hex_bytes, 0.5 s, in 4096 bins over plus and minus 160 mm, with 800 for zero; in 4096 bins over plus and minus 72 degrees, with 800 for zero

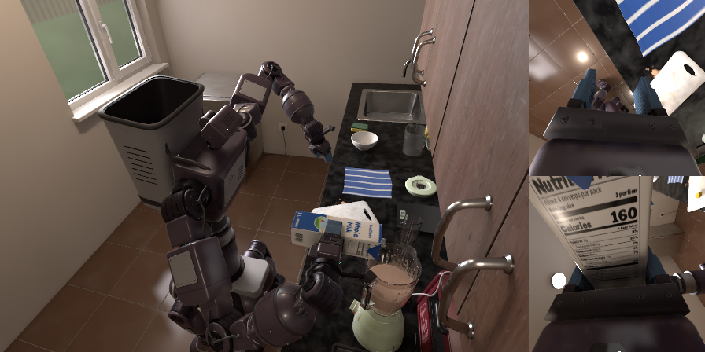R 126 640 588, 30 0 95, -1 100 1, 67. L 215 875 1313, 32 94 11, 50 -7 -87, 60. Camera 1054, -5 59 80, 100 8 0

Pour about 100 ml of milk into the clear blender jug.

80B79480B7FF80087F6338008008008008008005BE
